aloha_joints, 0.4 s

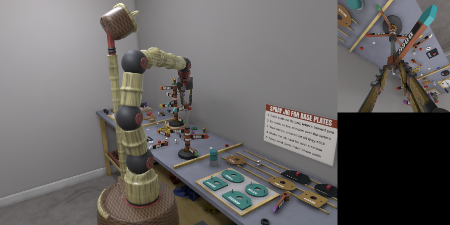R joints -41 -11 16 98 14 52 -30, 412 398 361, 19 41 -89, -90 43 0, 30. Torso joints 92. Base. Camera -120 -1066 761, 26 92 -28, 96 -28 -5
[-0.712, -0.196, 0.286, 1.708, 0.238, 0.915, -0.516, 0.23, 0.092, 0.000, 0.000, 0.000]

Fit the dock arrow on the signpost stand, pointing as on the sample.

[-0.712, -0.201, 0.381, 1.812, 0.284, 0.728, -0.583, 0.16, 0.092, 0.000, 0.000, 0.000]
